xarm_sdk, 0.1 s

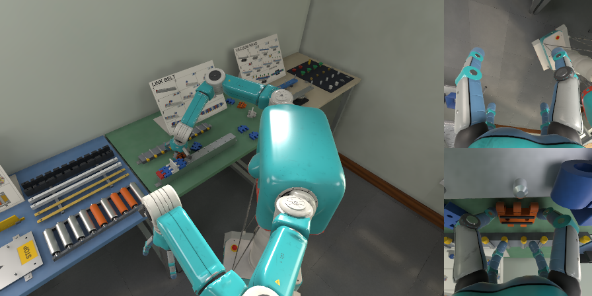R 519 -225 31, 31 -31 -90, 95 5 31, 75, tips 0 -50 124, 47 0 123, 0 38 124, -38 0 124. L 368 363 251, 0 0 -100, 27 -96 0, 126, tips 0 73 123, 73 0 123, 0 -73 123, -73 0 123. Base. Camera 214 666 951, 6 -71 -70, -99 -10 2
right.set_servo_cartesian([519.0, -225.0, 31.0, 161.1, 18.2, 87.0])
right.set_gripper_position(503)
right.move_thumb(0.0, -50.5, 123.5)
right.move_index(46.9, 0.0, 123.2)
right.move_middle(0.0, 37.6, 123.6)
right.move_ring(-37.6, 0.0, 123.7)
left.set_servo_cartesian([368.3, 363.5, 251.2, -179.9, -0.1, 15.9])
left.set_gripper_position(850)
left.move_thumb(0.0, 72.7, 123.1)
left.move_index(72.8, 0.0, 123.1)
left.move_middle(0.0, -72.8, 123.1)
left.move_ring(-72.8, 0.0, 123.1)
base.move(0.0, 0.0, 0.0)

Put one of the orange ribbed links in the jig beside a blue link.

right.set_servo_cartesian([518.8, -224.7, 30.6, 161.1, 18.2, 87.0])
right.set_gripper_position(473)
right.move_thumb(0.0, -49.5, 123.5)
right.move_index(44.9, 0.0, 123.2)
right.move_middle(0.0, 34.6, 123.6)
right.move_ring(-34.6, 0.0, 123.7)
